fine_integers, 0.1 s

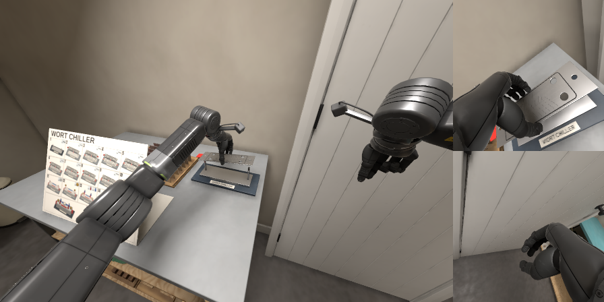R 521 -362 209, 0 0 -100, 56 -83 0, 14, tips 15 33 125, 24 62 125, 7 61 125, -10 41 66, -22 40 59. L 733 8 123, -2 -5 -100, -94 33 0, 65, tips 15 -7 124, 21 -87 126, 4 -87 125, -13 -84 122, -28 -83 109. Base. Head 1 18. Camera 210 -1 475, 85 1 -53, 1 -100 0
52112,-36245,20909,-30018,-9204,-71,1381,1474,3253,12460,2376,6163,12512,673,6104,12521,-973,4058,6575,-2153,3952,5902,73328,752,12338,17855,-25245,493,6488,1486,-693,12447,2121,-8682,12566,378,-8680,12543,-1276,-8433,12162,-2783,-8296,10922,0,0,0,108,3195

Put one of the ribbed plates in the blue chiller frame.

52019,-36234,19248,-30028,-9151,-15,1405,1467,3264,12459,2450,6177,12518,671,6110,12519,-980,4090,6518,-2131,3949,5876,73359,775,11880,17876,-25264,519,5008,1509,-2644,12277,2102,-7713,12553,403,-8017,12510,-1271,-8365,12159,-2781,-8300,10920,10,-8,-1,113,3196
